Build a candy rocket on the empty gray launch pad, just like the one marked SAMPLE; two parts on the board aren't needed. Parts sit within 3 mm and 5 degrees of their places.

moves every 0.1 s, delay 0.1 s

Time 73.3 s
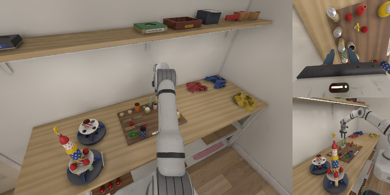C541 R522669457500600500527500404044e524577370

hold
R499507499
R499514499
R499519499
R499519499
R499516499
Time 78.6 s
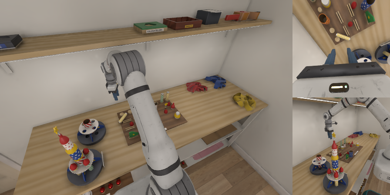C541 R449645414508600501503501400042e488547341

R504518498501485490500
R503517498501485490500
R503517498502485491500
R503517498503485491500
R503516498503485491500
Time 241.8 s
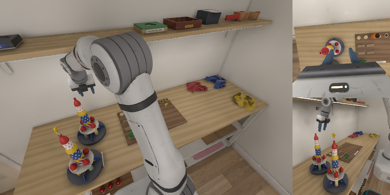C541 R420614387485594532591500542048e491527308

R546521520
R546521519499501500500
R546521519
R545521520
R545521520
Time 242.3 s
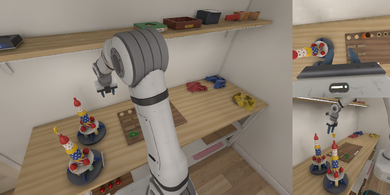C541 R444625399485594531591501542048e499526312

R546521520
R546521520
R546521520
R545521520
R545521519
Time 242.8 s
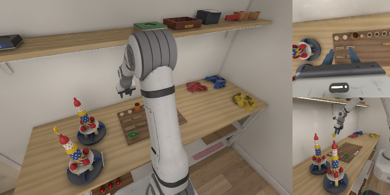C541 R468636410485594531591501542048e506528320

R546521520
R546521520
R545521520
R545521519
R545521520
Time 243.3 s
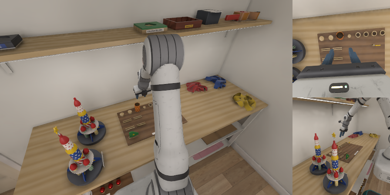C541 R492648422485594531591501542048e513533331

R546522520
R546522520
R546521520
R545521520
R545521520
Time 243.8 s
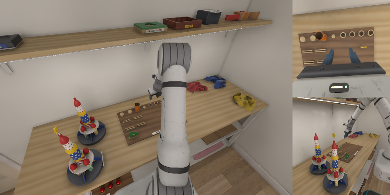C541 R517660433485594531591501542048e524542344

R545521519
R543523518
R539525517
R528526513
R517524507
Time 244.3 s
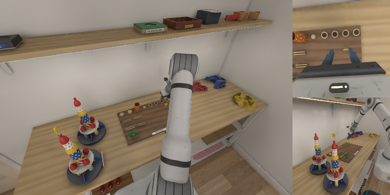C541 R539672443485594531591501542048e536554355

R508518503
R502512501
R500506500
hold
hold
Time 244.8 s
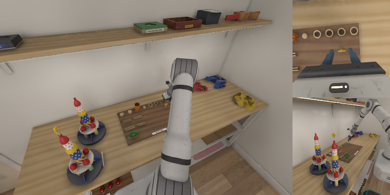C541 R542680445486594531591500541048e539561360

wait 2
R500507501
R501514502
R501520502
R500521501
R500516500
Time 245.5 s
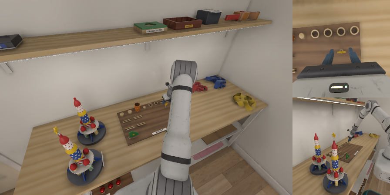C541 R542685445486594531591500541048e539564362

R500510500
hold
hold
R500500500500500500478
hold
